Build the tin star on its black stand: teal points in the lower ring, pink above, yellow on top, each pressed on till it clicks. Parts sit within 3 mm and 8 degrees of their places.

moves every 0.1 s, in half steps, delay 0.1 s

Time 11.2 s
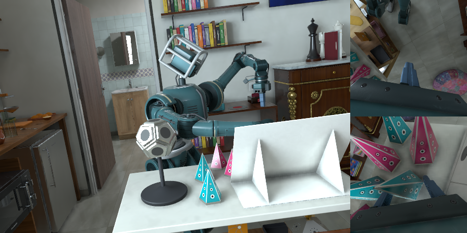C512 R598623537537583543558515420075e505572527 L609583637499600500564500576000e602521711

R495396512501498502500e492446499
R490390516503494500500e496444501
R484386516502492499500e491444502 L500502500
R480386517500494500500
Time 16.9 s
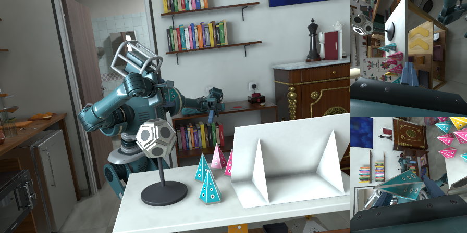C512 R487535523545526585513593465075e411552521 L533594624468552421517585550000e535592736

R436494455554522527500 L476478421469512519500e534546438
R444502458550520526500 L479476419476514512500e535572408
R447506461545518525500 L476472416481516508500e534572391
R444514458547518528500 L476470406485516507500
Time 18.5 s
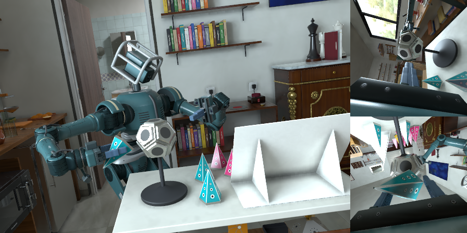C512 R446576496592497540460497592075e358568537 L506564534431514429510599510000e542596637

R536532522528504534500 L456486401e450442427
R527508514517500520500 L458498425500496500500e460456450
R512500505506500508500 L466508453
L482510476
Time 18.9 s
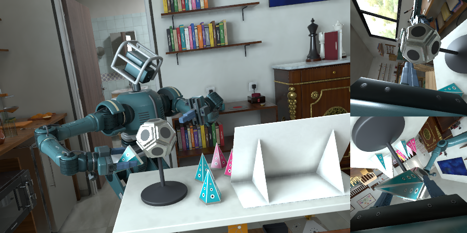C512 R453585500591511539467467588075e358568537 L495561513431514429510599510000e531585621

L496504493
R500498500500500500500
R500500500
hold
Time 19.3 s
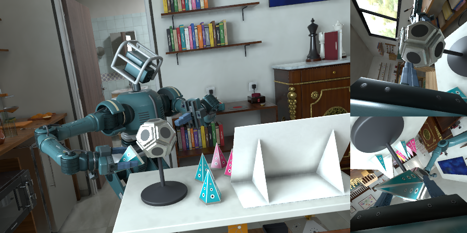C512 R453585500591512539467466588075e358568537 L493562510432514428510599511000e529584619

hold
hold
L502500499
hold
L500500500
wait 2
R511492504 L491500495
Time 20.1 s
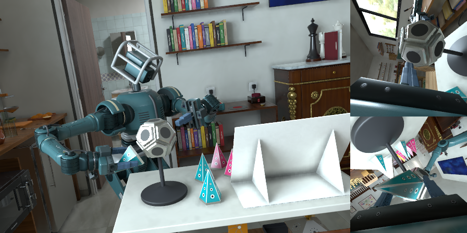C512 R453585500591512539467466588075e358568537 L493562510432514428510599511000e529584619

R522484508 L478500490498500501500
R523484509 L475504489
R518490506 L481508493
R518490506 L489506496
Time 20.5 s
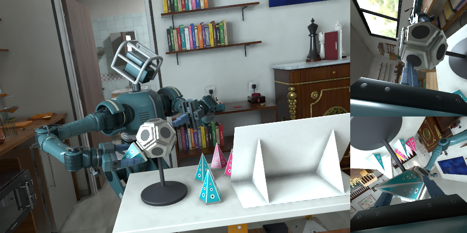C512 R457583501591512539467466588075e358568537 L490563509432513428509599510000e527585618

R516490507
R519490507
R523488509
R523486509500498497500
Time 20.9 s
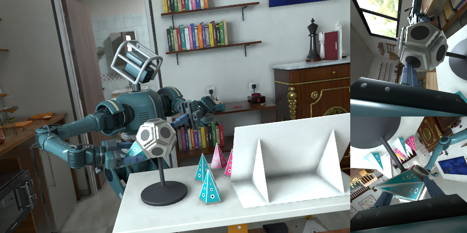C512 R459582502591513538468466588075e359568536 L489563508432513428509599510000e527585617

R519490507
R505498503 L492502499
R492504496 L496500501
R492504496 L507496502
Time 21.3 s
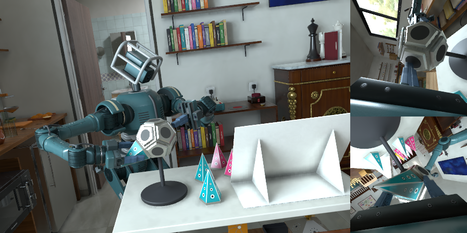C512 R459582502591512539467466588075e359568536 L489563508432514428509599510000e527585618

L515490506
L512492505
hold
hold
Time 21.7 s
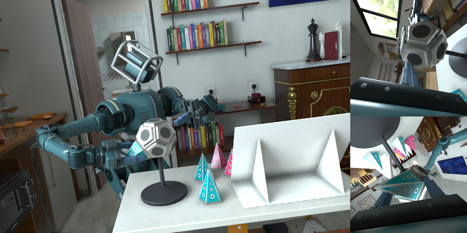C512 R459582502591512539467466588075e359568536 L491562509432513428509599510000e528584618

hold
hold
L497500497
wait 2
L497500500
hold
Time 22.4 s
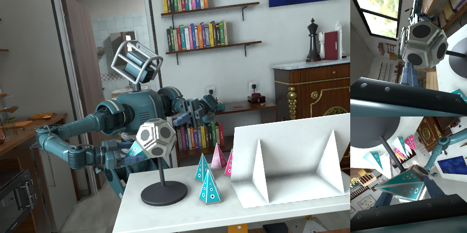C512 R459582502591511539467466588075e359568536 L491562509432513428509599510000e527584618

hold
R492504496500500500514
hold
L500500500
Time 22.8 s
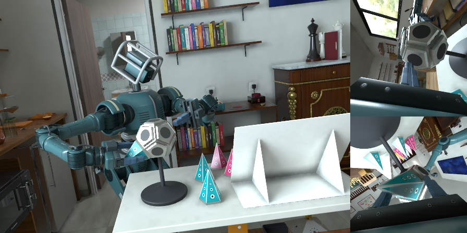C512 R458582502591511539467466588084e359568536 L491562509432513428509599510000e527584618

hold
R495502497 L498490510
R482506491 L492470525
R459508485498500501500 L488444542502500499500
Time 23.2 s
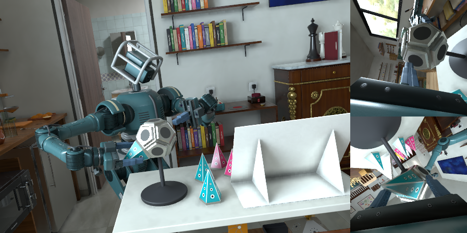C512 R457582501591511539467466588089e359568536 L490560511432514428509599510000e528584618

R434514477497498503500 L480422554502498496500
R410520474492494506500 L470410561505498491500
R393528478483486514500 L469406563508498485500e534422519
R394530495473480520500e495498504 L469404560514500486500e522406513
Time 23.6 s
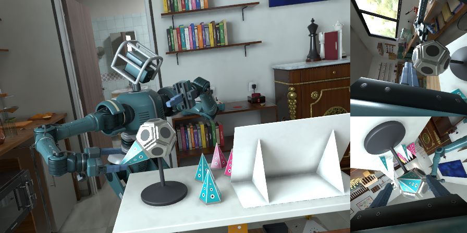C512 R441586497590517541465469588089e356568539 L486543523434519427514598513000e535578622

R411530515464474525500 L466406562518502490500e508404509
R439528536456468529500 L466406562516504494500e498412507
R467520554449464530500 L468406561
R497512565444464529500 L474420556
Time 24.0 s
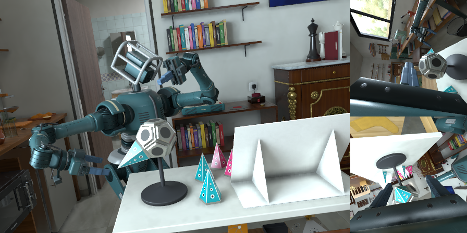C512 R424592501574546549451486586089e353567542 L479523536435532431522595524000e538558625

R518508568442464528500 L482440547502500499500
R534502568441464523500 L489464530
R547498568440464522500 L495486512
R557496565440464519500 L500498503
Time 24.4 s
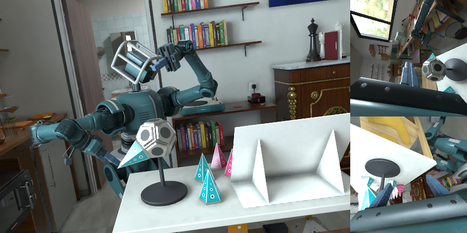C512 R429594517550578538430510571089e349565546 L475512545436533431523594525000e538548627

R567492564439464517500
R573490562439464515500
R579488557441464513500
R583488553439464512500e599498428
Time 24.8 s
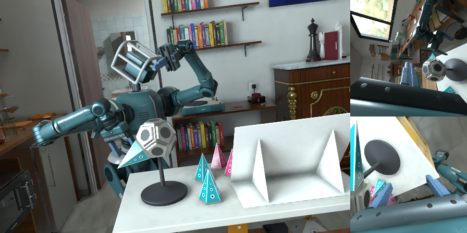C512 R446592532530595503410527536089e360566536 L475512545435533431523594524000e538548627

R589486550440464509500e623488428
R592486548440464509500e648480433
R595486545440464509500e664476446
R600488541440464506500e666462471
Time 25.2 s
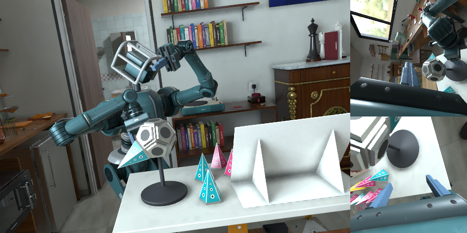C512 R463590540526592470404528501089e381563524 L475512545435533431523594525000e538548627

R603490536437464506500e657438494
R604492530437464506500e642422517
R604498525437464506500e626416535
R604510515440462506500e609420549
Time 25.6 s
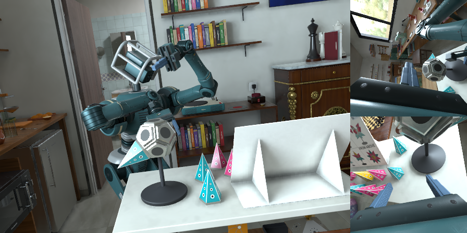C512 R488588547535568436409511461089e422546523 L475512545435533431523594524000e538548627

R599526503440464506500e598446548
R584538492447470505500e582486536
R561546483461476504500e554512520
R537542479476484502500
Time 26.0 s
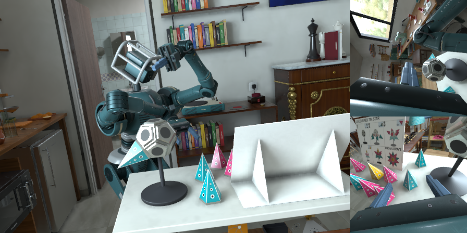C512 R504594546548545424418490443089e438540531 L475512545435533431523594524000e538548627

R520532483486492502500
R508520491494496500500
R502510496
hold
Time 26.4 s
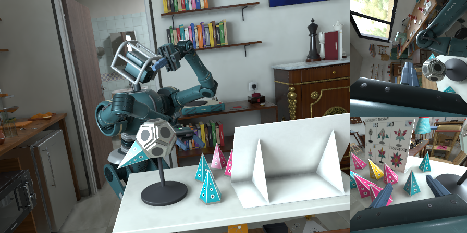C512 R508600544552538423422484439089e443543532 L475512545435533431523594524000e538548627

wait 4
L501500502
hold
hold
hold
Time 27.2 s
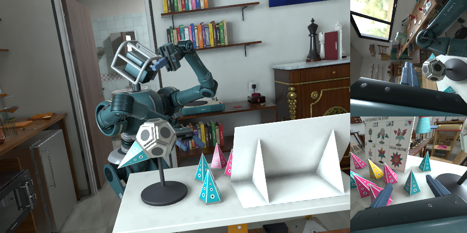C512 R508600543552538424422484439089e442543532 L475512545435533431523594524000e538548627

R510528484
R520556468
R524576457498500501500
R527584454e513548494
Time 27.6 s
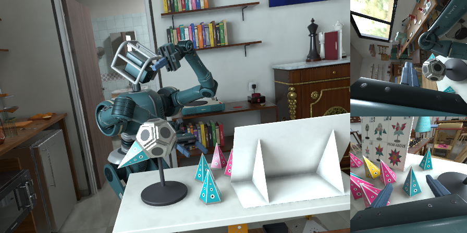C512 R511608539552538423422484439089e443547531 L475512545435533431523594524000e538548627

R526580460500500500500e517544499
R521566466
R515544477
R508526488
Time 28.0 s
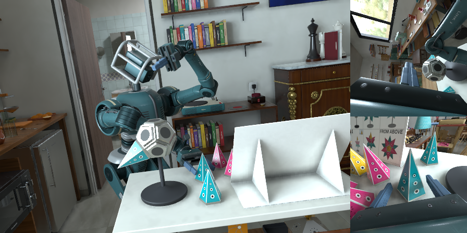C512 R516624530551538423422484440089e446558530 L475512545435533431523594524000e538548627

R503512495
hold
hold
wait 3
R500498500
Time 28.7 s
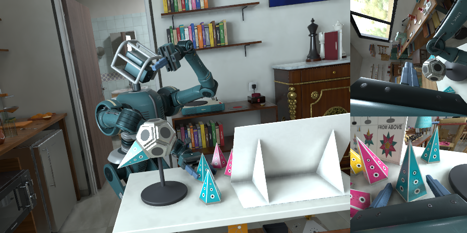C512 R517626529552538423422484440089e446559530 L475512545435533431523594524000e538548627

hold
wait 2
R500500500500500500460
R500500500500500500460
R500500500500500500460
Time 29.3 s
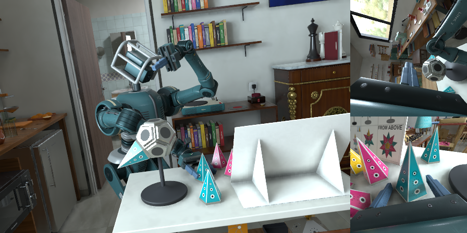C512 R517626529552538423422484440088e446559530 L475512545435533431523594524000e538548627

R500500500500500500460
R500500500500500500490
R500500500500500500490
R500490500500500500490
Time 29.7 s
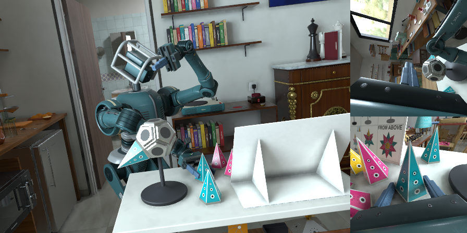C512 R517626529552538423422484440074e446559530 L475512545435533431523594524000e538548627

R502472499
R503444495503502500500
R506416485511506501500e468440496
R508398475518508500500e455430496
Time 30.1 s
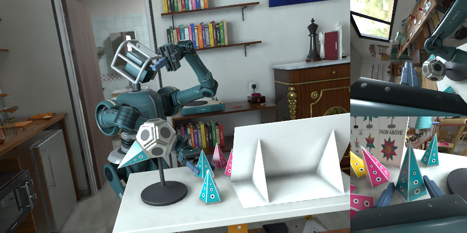C512 R517619529551539423422485440074e444555529 L475512545435533431523594524000e538548627

R514390464524512501500e449436496
R517390452531514503500e446446495
R516394442538514502500e446456495
R510404431546514498500
